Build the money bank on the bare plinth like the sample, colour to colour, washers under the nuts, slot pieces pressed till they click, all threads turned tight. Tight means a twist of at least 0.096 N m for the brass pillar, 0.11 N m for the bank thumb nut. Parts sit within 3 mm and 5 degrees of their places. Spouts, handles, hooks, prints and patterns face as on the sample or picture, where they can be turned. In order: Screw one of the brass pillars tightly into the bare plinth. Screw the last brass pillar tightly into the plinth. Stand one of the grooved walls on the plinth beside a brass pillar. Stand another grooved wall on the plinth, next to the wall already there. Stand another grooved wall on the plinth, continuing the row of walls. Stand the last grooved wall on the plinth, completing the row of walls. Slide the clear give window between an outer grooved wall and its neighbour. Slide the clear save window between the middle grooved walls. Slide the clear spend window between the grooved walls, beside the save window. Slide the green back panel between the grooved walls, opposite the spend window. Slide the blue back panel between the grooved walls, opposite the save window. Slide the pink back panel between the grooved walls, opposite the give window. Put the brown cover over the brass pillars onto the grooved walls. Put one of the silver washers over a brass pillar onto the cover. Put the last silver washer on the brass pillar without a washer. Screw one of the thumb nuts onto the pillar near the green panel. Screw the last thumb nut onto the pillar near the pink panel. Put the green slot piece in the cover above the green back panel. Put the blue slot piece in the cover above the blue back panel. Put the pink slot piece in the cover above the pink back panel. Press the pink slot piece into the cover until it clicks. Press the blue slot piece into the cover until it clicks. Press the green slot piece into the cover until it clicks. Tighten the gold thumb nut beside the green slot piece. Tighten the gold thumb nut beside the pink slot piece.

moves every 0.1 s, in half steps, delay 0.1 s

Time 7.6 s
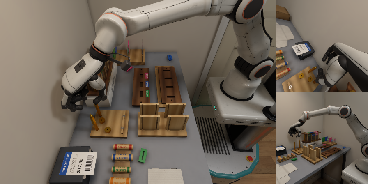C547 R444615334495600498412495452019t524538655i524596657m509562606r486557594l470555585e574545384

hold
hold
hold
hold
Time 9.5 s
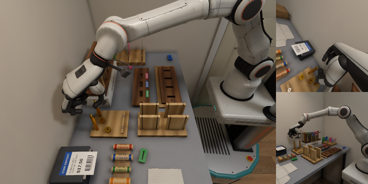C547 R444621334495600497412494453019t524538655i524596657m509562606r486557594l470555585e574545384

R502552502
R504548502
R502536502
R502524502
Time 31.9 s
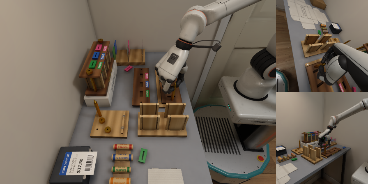C547 R532631374517598509416519450001t525550654i526582657m509563591r486559581l469559573e643526398

R504498504502556500500m500502498r500502498
R504498502502558500500
R504498502502556500500
R504498502502556500500
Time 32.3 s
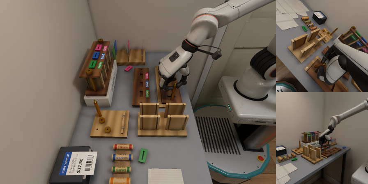C547 R533631374519598501402519490001t525550654i526582657m509564589r486560580l469559573e648526398

R504498502502556500500
R504498502502558498500
R504498502502560498500
R504498502502562498500
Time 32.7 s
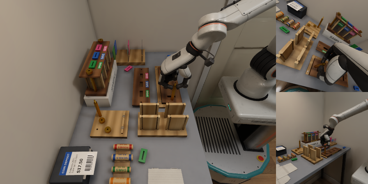C547 R533631374518598494406519529001t525550654i526582657m509564589r486560580l469559573e649526399

R504498502502570498500
R506498502500580498500
R506498500500590498500
R504498500500598498500
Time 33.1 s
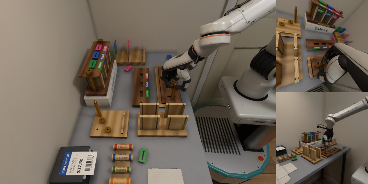C547 R534631373510598484447519583001t525550654i526582657m509564589r486560580l469559573e642526396

R504498500500602498500
R504498500498604496500
R502498498498604496500
R502498498498604498500
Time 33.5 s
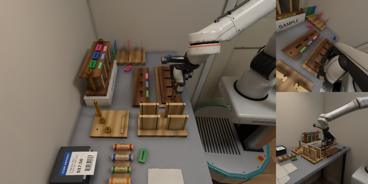C547 R534631373497598482514518597001t525550655i526582657m509564589r486560580l469559573e627528390

R502498498498602498500
R500498498496604498500
R500498498496604498500
R498498498496602500500
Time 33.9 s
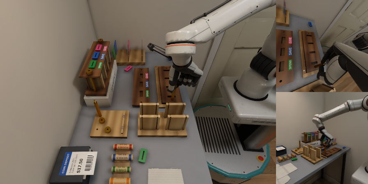C547 R533631372484598492584518550001t525550655i526582657m509564589r486560580l469559573e614533387

R498498498496596500500
R498498500496588500500
R498498500496570502500
R498498500496548502500
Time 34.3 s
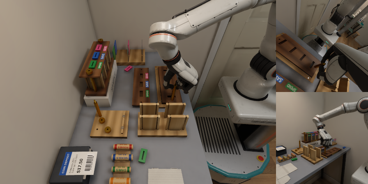C547 R533631372482598502598518497001t525550655i526582657m509564589r486560580l469559573e609535390

R500498502496528502500
hold
hold
hold
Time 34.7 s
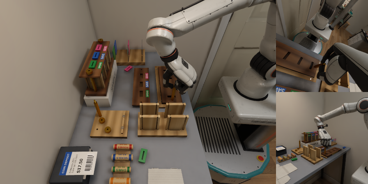C547 R532631372482598503597518485001t525550655i526582657m509564589r486560580l469559573e609535391

hold
hold
R500498502
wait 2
R500498502502502502500t500505498i502493497
Rt500499500i500499500
R500498502500502502500i500501500
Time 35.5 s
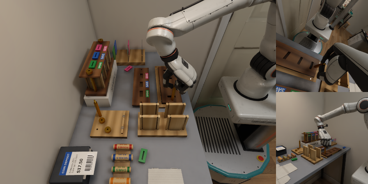C547 R532631372482598503597518484002t525550655i526582657m509564589r486560580l469559573e609534391

Rt500498500i500502500
Rt500498500i500502500
R502498502500498500500t500497500i499503500
R502498502500486500500t500495500i499507499m500498506r500499502l500499502
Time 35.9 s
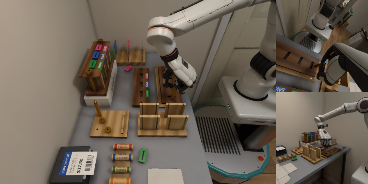C547 R532631372482598503597519484005t525547655i526584657m509564589r486560580l469559573e609534391

R502498502500470500500t500497500i499506499m500499508r500497509l501497508
R504500502500450500500i500503500m500500508l500499506
R504500502500434500500m500500508r500499504l500499503
R504498502500416500500m500499507r500500503l500500502
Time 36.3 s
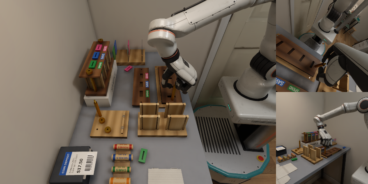C547 R532631372482598496596519519011t525544655i525590657m509563599r486557588l469557579e610534389

R504498504502404500500m500500503r500500503
R504498506502398500500m500500503l501500502
R504498506502398500500r500500503l501500502
R504498506502398500500r500500503l500500502
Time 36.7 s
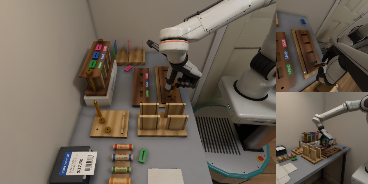C547 R533631372488598485564519574011t525544655i525590657m509562604r486557591l469556581e618531388

R502498504502398502500l500500502
R500498504502400502500l500499502
R500496504502398502500
R498496504500400502500l501499501
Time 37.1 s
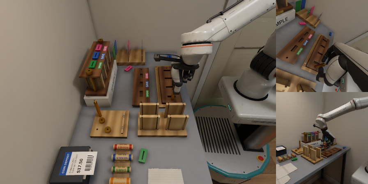C547 R533631373503598481493519598011t525544655i525590657m509562605r486557594l469556584e631527392

R498498504500400502500
R500498504500402502500
R500496502500406504500
R498496502500418504500
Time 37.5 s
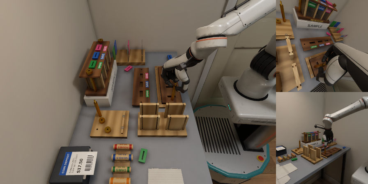C547 R533631374516598488427520566011t525544655i525590657m509562605r486557594l470555585e644526397

R498498500498430502500
R498498500498434502500
R500498502498438504500
R500498500498444502500
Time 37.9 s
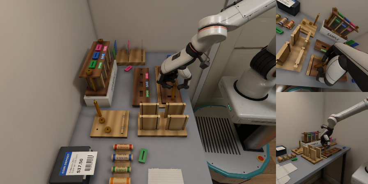C547 R533631374520598499403520512011t525544655i525590657m509562605r486557594l470555585e648526399

R500498500498446502500
R498498500498446502500
R500498500496446500500
R498498500496446500500
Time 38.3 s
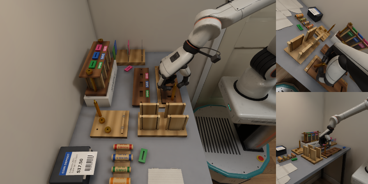C547 R533631374519598506405520476011t525544655i525590657m509562605r486557594l470555585e647526398

R498498500498444502500
R500498498498442500500
R500498498498440498500
R500500498498438498500
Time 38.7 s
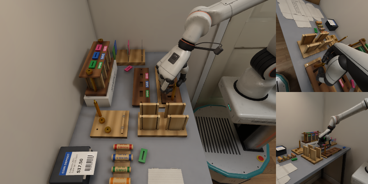C547 R532631374515598514425520437011t525544655i525590657m509562605r486557594l470555585e641526398

R502500498496434500500
R502498498498426500500
R502498498498420498500
R502500498498416496500
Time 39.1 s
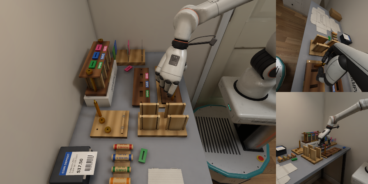C547 R532631374505598519468520407011t525544655i525590657m509562605r486557594l470555585e630527398

R502500498500410496500
R502500498500424498500
R502498498498446496500
R502498500498470496500
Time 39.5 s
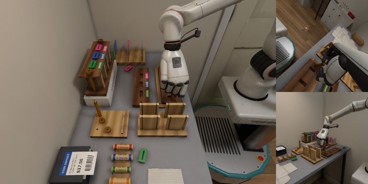C547 R531631373494598518527519406011t525544655i525590657m509562605r486557594l470555585e619530397

hold
hold
hold
hold
